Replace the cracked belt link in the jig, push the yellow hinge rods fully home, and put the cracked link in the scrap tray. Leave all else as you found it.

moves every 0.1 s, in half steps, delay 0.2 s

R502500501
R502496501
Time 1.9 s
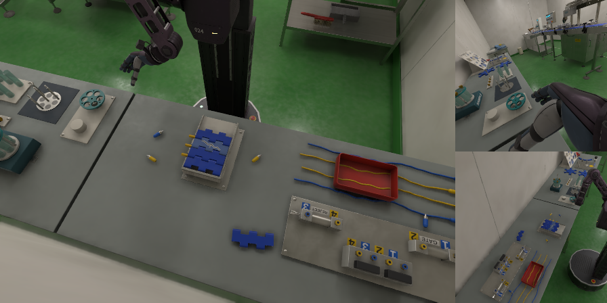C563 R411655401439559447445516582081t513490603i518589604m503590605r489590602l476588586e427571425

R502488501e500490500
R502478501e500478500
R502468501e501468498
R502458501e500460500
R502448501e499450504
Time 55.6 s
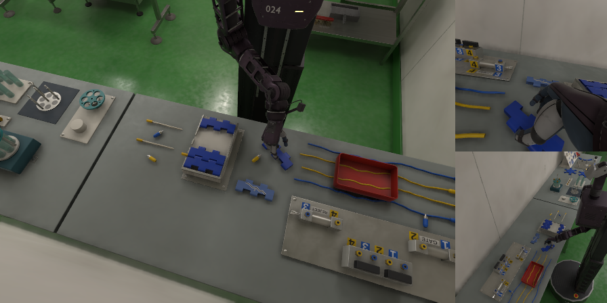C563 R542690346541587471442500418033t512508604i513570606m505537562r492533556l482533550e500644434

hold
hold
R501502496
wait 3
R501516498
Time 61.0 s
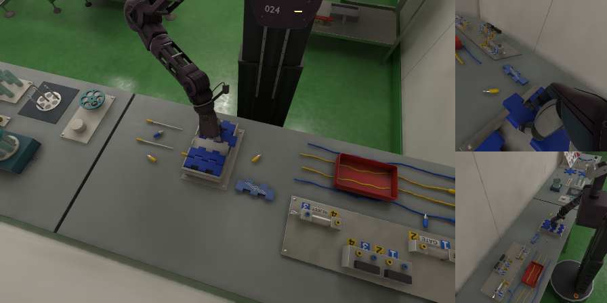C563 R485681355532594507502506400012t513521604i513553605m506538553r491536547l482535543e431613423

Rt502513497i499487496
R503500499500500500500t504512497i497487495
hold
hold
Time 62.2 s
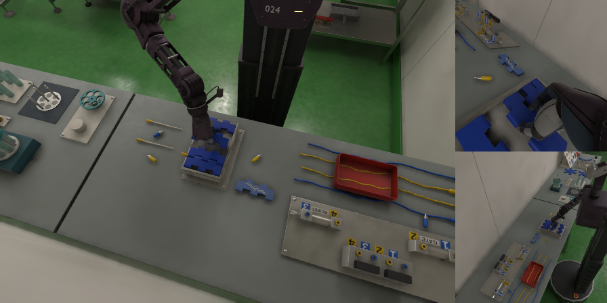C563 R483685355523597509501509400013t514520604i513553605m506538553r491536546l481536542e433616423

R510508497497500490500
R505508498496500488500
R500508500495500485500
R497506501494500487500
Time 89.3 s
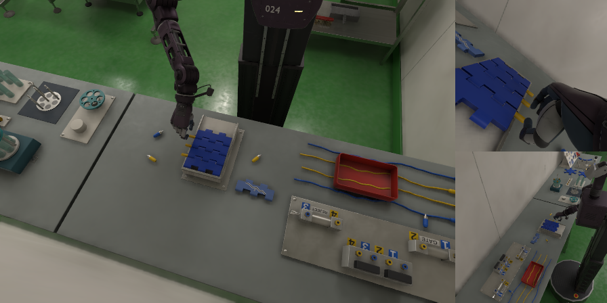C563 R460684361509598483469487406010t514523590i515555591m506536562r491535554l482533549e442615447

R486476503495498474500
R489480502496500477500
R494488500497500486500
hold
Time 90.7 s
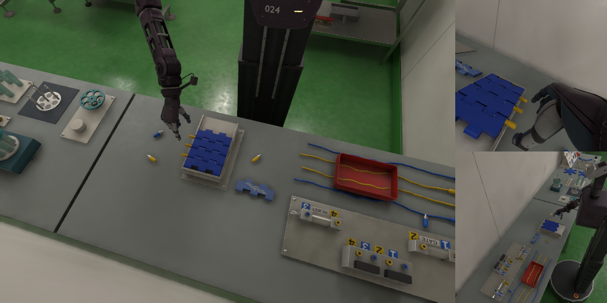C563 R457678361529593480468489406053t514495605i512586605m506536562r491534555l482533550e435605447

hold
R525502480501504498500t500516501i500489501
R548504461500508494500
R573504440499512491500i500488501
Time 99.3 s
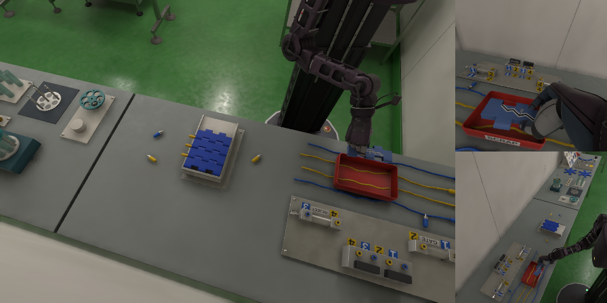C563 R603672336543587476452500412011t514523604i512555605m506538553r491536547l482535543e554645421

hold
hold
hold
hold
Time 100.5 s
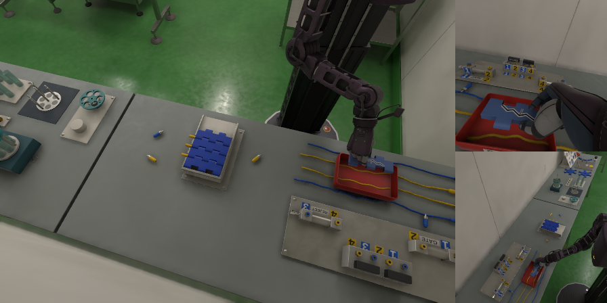C563 R606679328542587473447500416011t514523604i512555605m506538553r491536547l482535543e558644412

hold
hold
hold
hold
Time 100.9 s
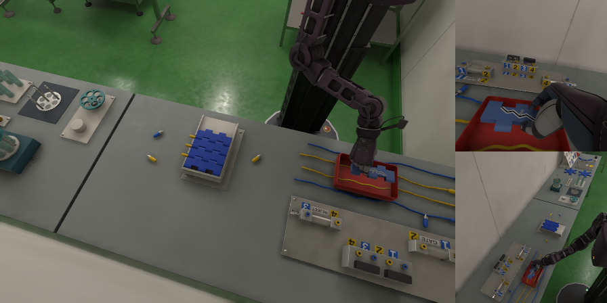C563 R608682324542587473444501417011t511523604i512555605m506538553r491536547l482535543e560644409

Rt505528488i506471486
R500504500
R500524500
R498546499
R497558501497500501500
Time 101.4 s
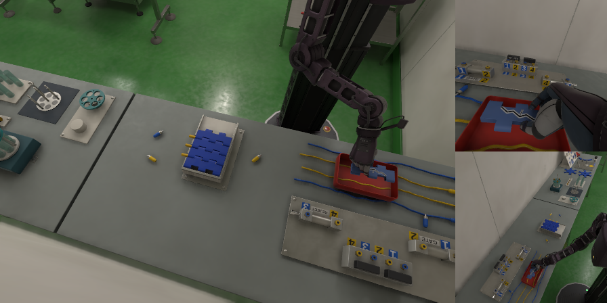C563 R608682324542587473444501417011t512523604i513555605m506538553r491536547l482535543e560644409

R497556501
R499546502
R500534500
R500520500
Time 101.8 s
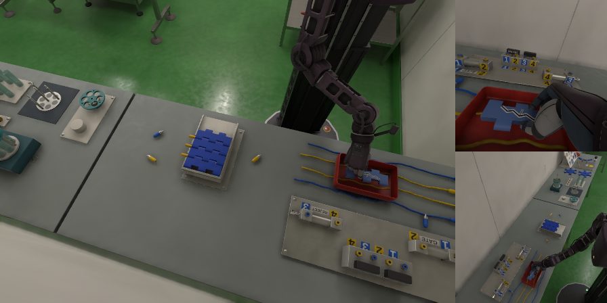C563 R607693324541587472444499417011t513523604i512555605m506538553r491536547l482535543e562644410

hold
hold
hold
hold
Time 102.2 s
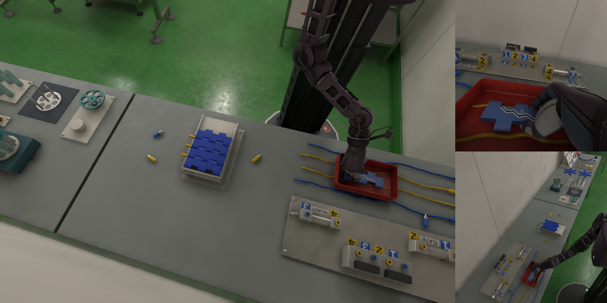C563 R607696324541587472444499417011t513523604i513555605m506538553r491536547l482535543e563644410

Rt503522492i504478491
Rt501508498i501492498
Rt500499500i500501500
Rt500497500i500503500
Rt500495500i500505500
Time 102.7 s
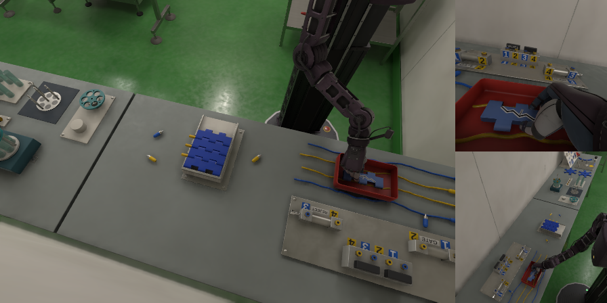C563 R607696324541587472444499417013t512522604i512556605m506538553r491536547l482535543e563644410

Rt500488500i500512500m500499504r500500503l500499503
Ri500512500m500498506r500499503
Rt500494500i500507500m500499507r500498506l501498505
Ri500501500m500500505r500499503l500500503
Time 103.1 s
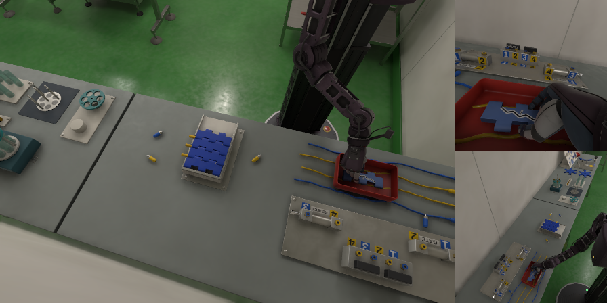C563 R607696324541587472444499417027t512512604i512567606m506537556r491535549l482534545e563644410

Rm500500504l500500503
R502496501r500500502l500500501
R503472499l500500501e489498496
R502444501l501500501e480498496
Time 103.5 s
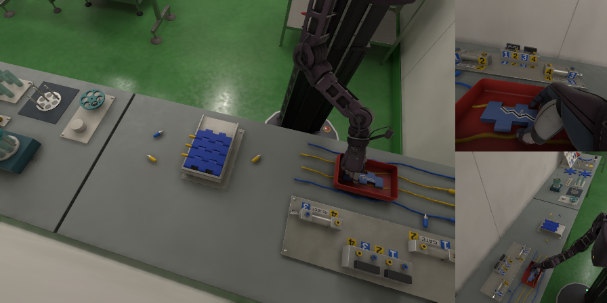C563 R607696324541587472444499417029t512511604i512568606m506536562r491534552l481534548e563644410

R500416506r500500502e474498501
R497404518e473500509
R493402534e471500519
R490408548l500499501e471500525
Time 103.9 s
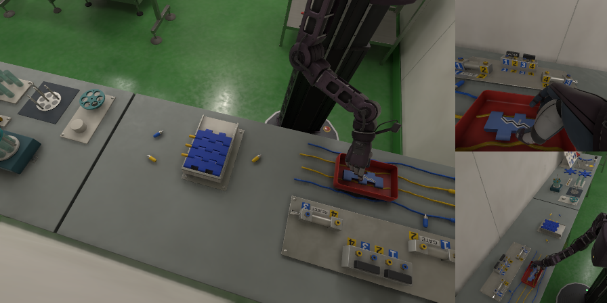C563 R606680326541587471444499417029t512511604i512568606m506536562r491534555l482534549e559644411

R488420553e472500528
R487434551
R490448541e493504529
R492460531e509506531
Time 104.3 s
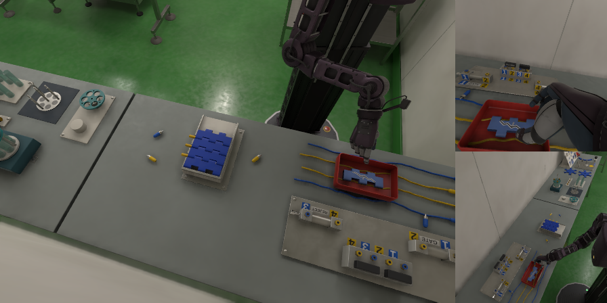C563 R604667334541587471444499417029t512511604i512568606m506536562r491534555l482533550e553644415

R497478518e515506523
hold
R502500501
hold
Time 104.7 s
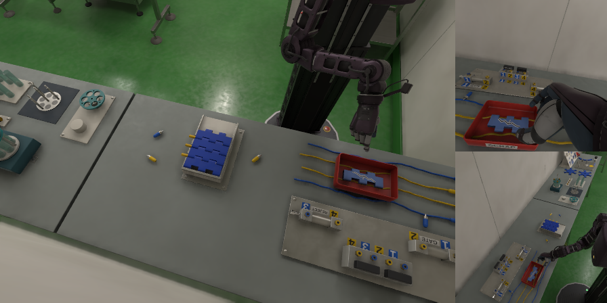C563 R602661339541587472444499417029t512511604i512568606m506536562r491534555l482533550e555645420

hold
hold
hold
hold
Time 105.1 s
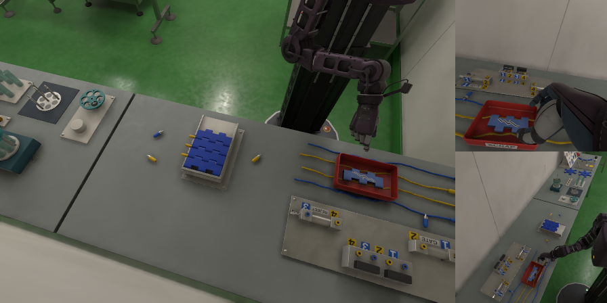C563 R602661339541587472444499417029t512511604i512568606m506536562r491534555l482533550e555645420

hold
hold
hold
hold
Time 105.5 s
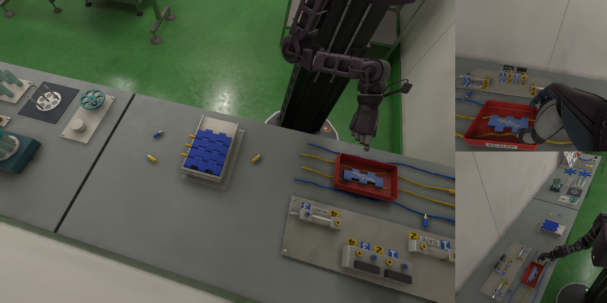C563 R602661339541587472444499417029t512511604i512568606m506536562r491534555l482533550e555645420

hold
hold
hold
hold
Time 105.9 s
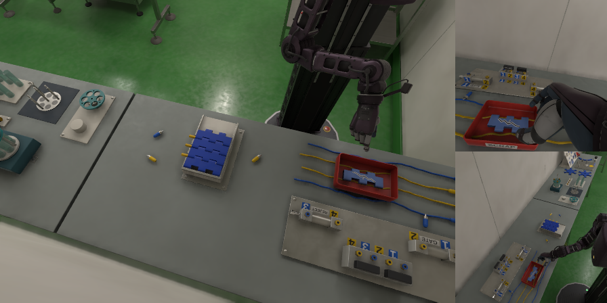C563 R602661339541587472444499417029t512511604i512568606m506536562r491534555l482533550e555645420

done
